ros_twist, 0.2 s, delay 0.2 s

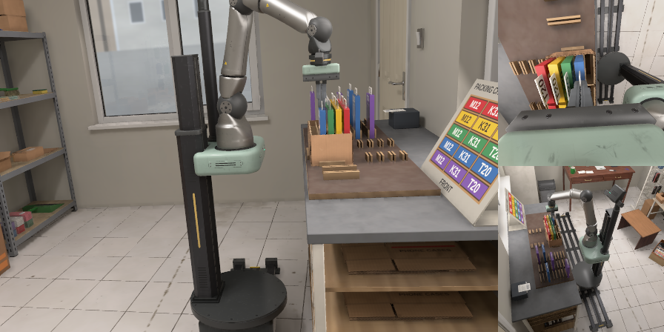R 370 -264 1069, 0 0 -100, -100 -1 0, 1. Base. Camera 317 -1681 1251, -13 96 -25, 99 12 -7

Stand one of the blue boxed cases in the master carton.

twist: {linear: {x: 0.000, y: 0.000, z: 0.004}, angular: {x: 0.00, y: 0.00, z: 0.00}}
gripper: {position: 0.016}
cmd_vel: {linear: {x: 0.000, y: 0.000}, angular: {z: 0.00}}
